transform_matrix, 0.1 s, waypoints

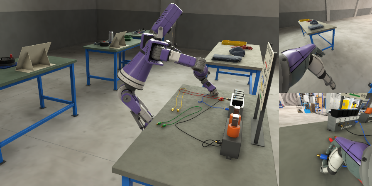R 594 -142 0, 48 9 -87, 19 -98 0, 13, tips 18 27 106, 17 66 108, 7 44 74, -10 40 66. L 438 412 179, 35 -35 -87, -71 -70 0, 96, tips 15 12 123, 21 -106 124, 4 -106 125, -13 -107 122. Base. Camera -316 -2019 739, 13 93 -35, 99 -12 3
right matrix: 0.853 0.194 0.484 0.594 0.170 -0.981 0.094 -0.142 0.493 0.002 -0.870 0.000; gripper: 0.013; thumb: 0.018 0.027 0.106; index: 0.017 0.066 0.108; middle: 0.007 0.044 0.074; ring: -0.010 0.040 0.066
left matrix: 0.611 -0.710 0.350 0.438 -0.615 -0.705 -0.354 0.412 0.498 0.001 -0.867 0.179; gripper: 0.096; thumb: 0.015 0.012 0.123; index: 0.021 -0.106 0.124; middle: 0.004 -0.106 0.125; ring: -0.013 -0.107 0.122
base: 0.000 0.000 0.000

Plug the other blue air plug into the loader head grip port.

right matrix: 0.853 0.194 0.485 0.595 0.169 -0.981 0.095 -0.142 0.494 0.001 -0.869 -0.003; gripper: 0.012; index: 0.017 0.067 0.108
left matrix: 0.610 -0.706 0.360 0.439 -0.607 -0.708 -0.360 0.412 0.509 0.001 -0.861 0.179
